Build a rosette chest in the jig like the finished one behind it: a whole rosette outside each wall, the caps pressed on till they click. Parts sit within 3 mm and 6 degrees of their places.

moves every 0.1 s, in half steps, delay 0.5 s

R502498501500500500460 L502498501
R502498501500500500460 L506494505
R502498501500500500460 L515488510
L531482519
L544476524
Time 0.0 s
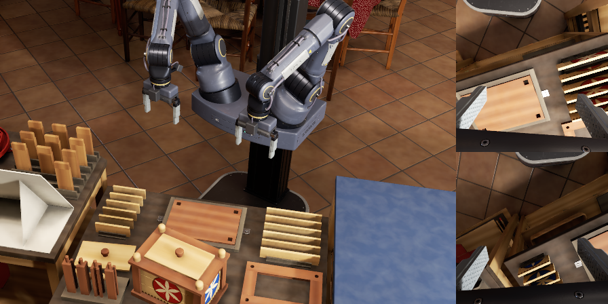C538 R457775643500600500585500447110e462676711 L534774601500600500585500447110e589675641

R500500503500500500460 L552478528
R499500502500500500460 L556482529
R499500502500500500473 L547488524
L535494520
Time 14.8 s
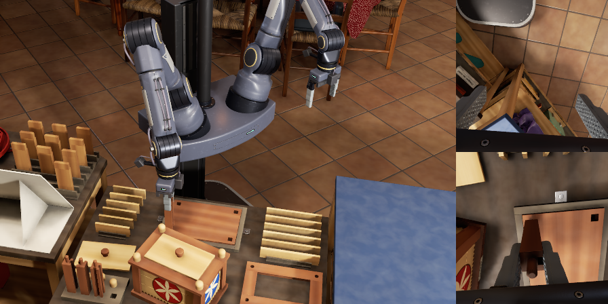C538 R469803564500600500516500599024e450682607 L594768667500600500577500564110e566674731

R499508502
hold
R500500503
hold
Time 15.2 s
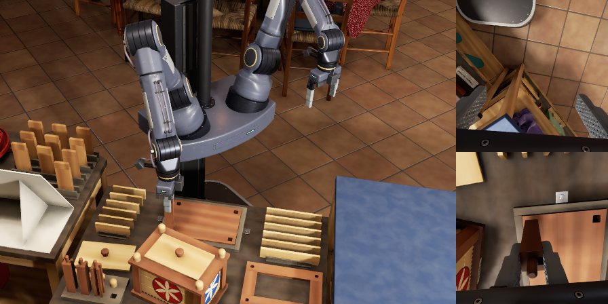C538 R469805564500600500516500599024e450683605 L594768667500600500577500564110e566674731

hold
R499498502500500500519
hold
hold
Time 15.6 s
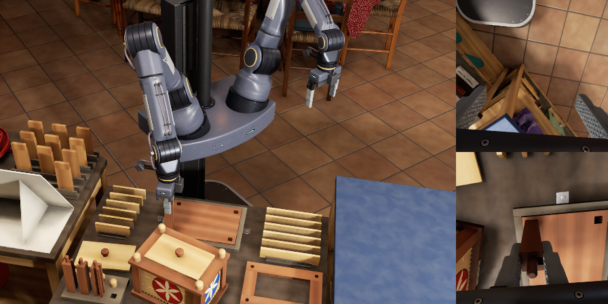C538 R469807564500600500516500599024e450683604 L594768667500600500577500564110e566674731

hold
hold
hold
hold
R499496502
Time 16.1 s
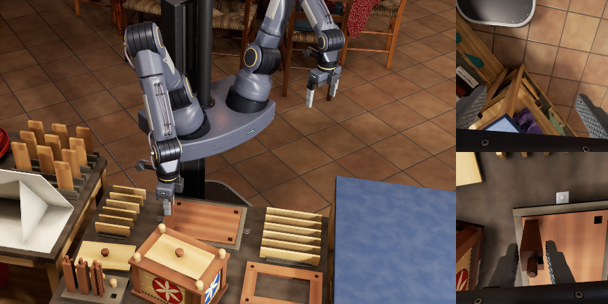C538 R469807564500600500516500599043e450683604 L594768667500600500577500564110e566674731

R499482502
R500464503
R500438503
R495422496
R478428470
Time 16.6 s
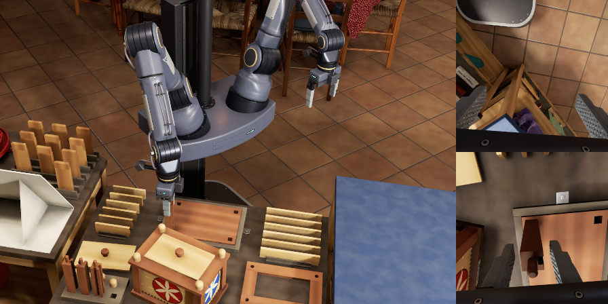C538 R469807564500600500516500599043e450683604 L594768667500600500577500564110e566674731

R458444440
R438466414
R430486402
R423500394
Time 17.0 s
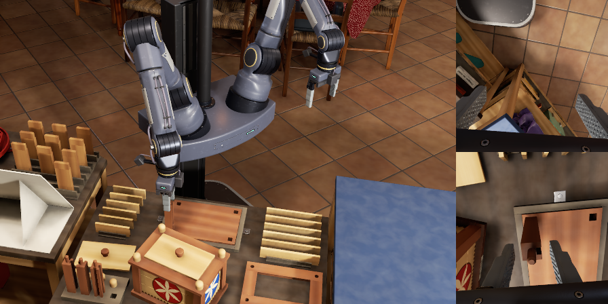C538 R469797564500600500516500599043e448679613 L594768667500600500577500564110e566674731

R424504395
R422506396
R424506395
R426506397
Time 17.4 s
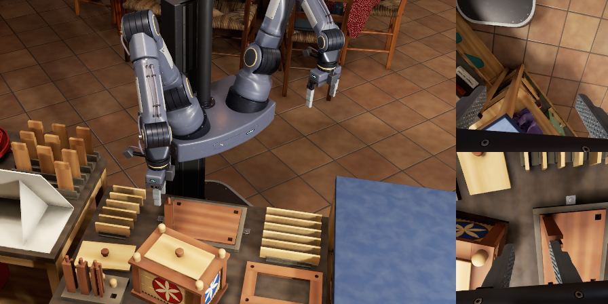C538 R459787550501600500516500599043e447681609 L594768667500600500577500564110e566674731

R428506398
R431510406496500502500
R442512419
R460514444
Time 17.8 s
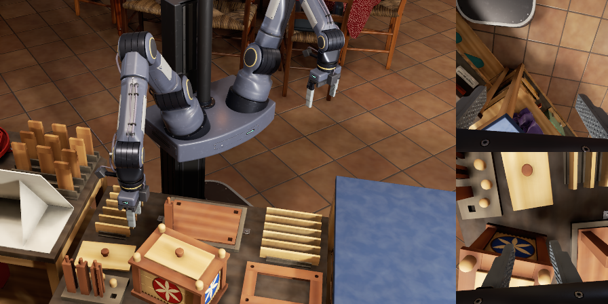C538 R443788528501600501516499599043e445693593 L594768666500600500577500564110e566674731

R479516468
R491508488
R497500498
hold
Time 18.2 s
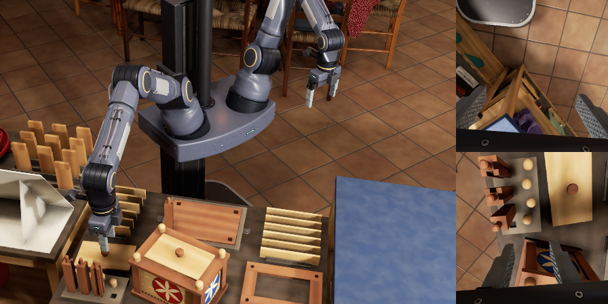C538 R429790507500600500516500599043e442712579 L594768666500600500577500564110e566674731

R502498501500500500500
R502498501
hold
hold
